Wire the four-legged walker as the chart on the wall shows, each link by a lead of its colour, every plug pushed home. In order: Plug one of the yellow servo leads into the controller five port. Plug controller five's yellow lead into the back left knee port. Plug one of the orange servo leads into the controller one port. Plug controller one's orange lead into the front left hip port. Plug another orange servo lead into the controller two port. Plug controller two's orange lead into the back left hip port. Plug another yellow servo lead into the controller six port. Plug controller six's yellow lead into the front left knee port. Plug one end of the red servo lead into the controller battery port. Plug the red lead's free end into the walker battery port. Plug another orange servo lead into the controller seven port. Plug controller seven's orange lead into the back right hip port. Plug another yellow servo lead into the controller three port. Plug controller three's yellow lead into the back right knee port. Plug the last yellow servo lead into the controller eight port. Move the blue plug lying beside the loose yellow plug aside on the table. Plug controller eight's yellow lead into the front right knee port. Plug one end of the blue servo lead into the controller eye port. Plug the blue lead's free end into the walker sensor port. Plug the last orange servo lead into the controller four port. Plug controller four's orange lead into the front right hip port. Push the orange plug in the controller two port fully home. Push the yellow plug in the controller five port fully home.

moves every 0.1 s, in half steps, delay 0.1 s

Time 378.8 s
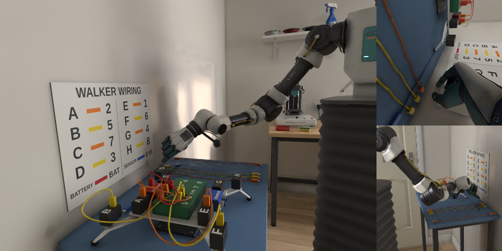C510 R475569460430566527464500407005t515532624i516561626m507543574r490540566l479539559e589528500

R501542496500500498500
R497558497
R488550501
R483532506
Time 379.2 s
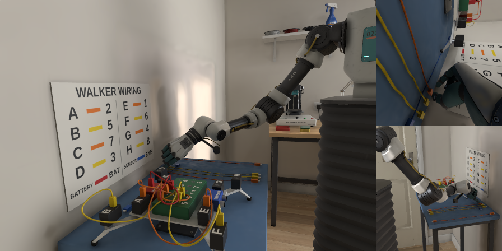C510 R474578460431567526464500407005t515532624i516561626m507543574r490540566l479539559e589529496

R483516506
R489506505
R497500503
hold
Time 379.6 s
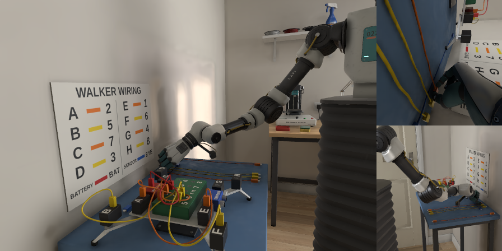C510 R471582460430567526465500406005t515532624i516561625m507543574r490540566l479539559e586529491

hold
Ri500499500
Rt500504500i500495500
hold
Rt500504500i501494500
Rt500503499i501494498
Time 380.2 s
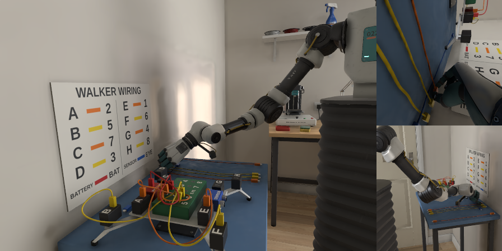C510 R470581460430567526465500406002t515534624i515559626m507543574r490540566l479539559e586528491

Rt501509497i502489496m500500498r500500498l500500498
Rt502515494i503484493m500500497r500500497
Rt502515495m500500497l501500497
Rt502515495i503483494m500500497r500500497
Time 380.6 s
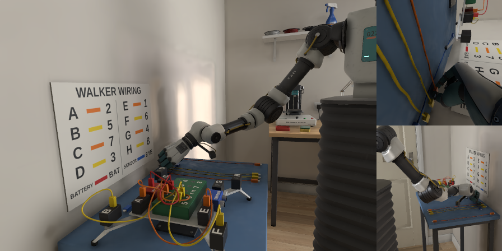C510 R470581460430567526465500406000t515535624i516558626m507543572r490540563l479539557e586528491

Rm500500497r500500497l501501498
Rm500500497r500500497l500500498
hold
R504498501500502498500m500500497r500501497l500500498
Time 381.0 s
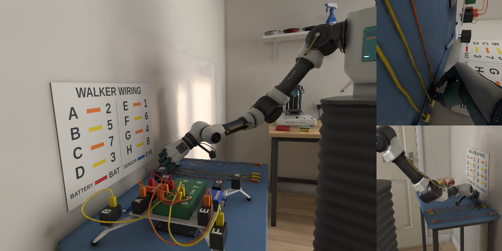C510 R470581461430567526465500406000t515535624i516558626m507544568r491540560l479540554e586528491

R504484501
R504464501498502498500m500500497l500501498
R502432502493508497500t501513496i502486495m500500497r499501498
R502406500487514495500t501509498i501491497m500501498
